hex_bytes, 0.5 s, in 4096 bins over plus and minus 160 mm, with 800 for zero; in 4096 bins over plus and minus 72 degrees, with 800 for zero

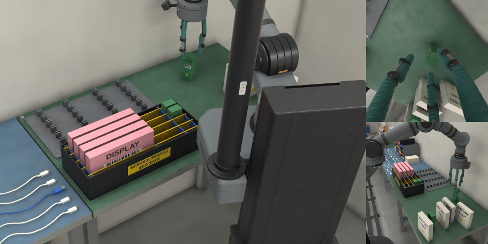R 82 1062 1660, 0 100 -1, -49 1 87, 62. Base. Camera 1187, 4 64 77, 100 -6 0

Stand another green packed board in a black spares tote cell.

7FF81289E7FE7F3805849800800800
